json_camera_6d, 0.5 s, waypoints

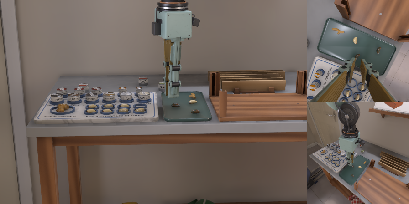R 57 -40 1525, 0 96 28, 27 27 -92, 20. Camera 472, -1 -96 -29
{"arm": {"position": [0.057, -0.040, 1.525], "rotation": [0.962, -0.077, 0.261, 0.272, 0.272, -0.923], "gripper": 0.020}}

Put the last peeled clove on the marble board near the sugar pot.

{"arm": {"position": [0.124, -0.044, 1.568], "rotation": [0.922, -0.126, 0.367, 0.388, 0.261, -0.884], "gripper": 0.020}}
